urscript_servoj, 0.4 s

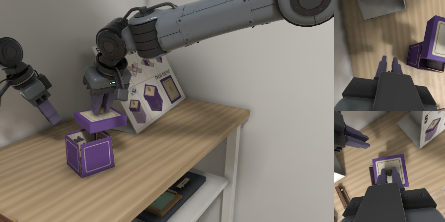R joints 6 30 -67 105 4 -53 35, 328 -16 151, 43 29 -85, 57 -82 0, 18. L joints -11 -2 3 89 -40 -54 -19, 391 123 101, 28 -38 -88, -81 -59 0, 18. Torso joints 786. Base. Camera -436 -154 410, 94 -4 -33, -4 -100 0
servoj([0.1064, 0.5269, -1.1713, 1.8292, 0.0616, -0.9327, 0.6142]) # right
rq_move(206) # right
servoj([-0.1995, -0.0280, 0.0447, 1.5493, -0.6980, -0.9454, -0.3380]) # left
rq_move(207) # left
set_torso([0.786])
set_base([0.000, 0.000, 0.0000])

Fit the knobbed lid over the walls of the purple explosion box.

servoj([0.1119, 0.4770, -1.2656, 1.8009, 0.1719, -0.9389, 0.5413]) # right
rq_move(229) # right
set_base([0.000, 0.000, -0.0001])
